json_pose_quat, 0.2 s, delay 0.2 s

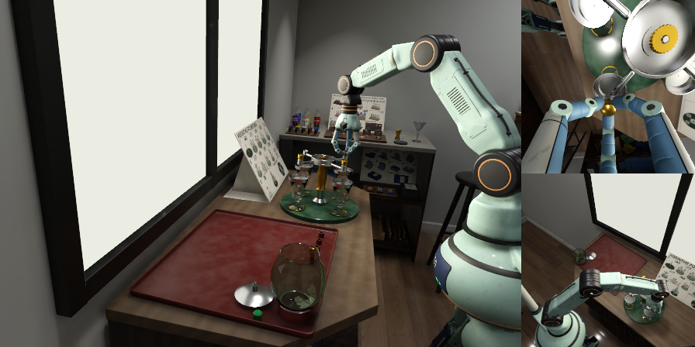R 405 -391 210, -4 3 -100, 79 -62 -4, 14, tips 0 -14 143, 13 7 143, -14 8 143. Base. Camera 352 1049 562, 25 -92 -31, -96 -27 4
{"arm": {"position": [0.405, -0.391, 0.210], "rotation": [0.020, -0.899, -0.437, 0.010], "gripper": 0.014, "thumb": [0.000, -0.014, 0.143], "index": [0.013, 0.007, 0.143], "middle": [-0.014, 0.008, 0.143]}, "base": [0.000, 0.000, 0.000]}

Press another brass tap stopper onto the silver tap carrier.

{"arm": {"position": [0.405, -0.391, 0.213], "rotation": [0.024, -0.899, -0.437, 0.011], "gripper": 0.015, "thumb": [0.000, 0.009, 0.129], "index": [-0.018, -0.009, 0.120], "middle": [0.016, -0.010, 0.119]}}
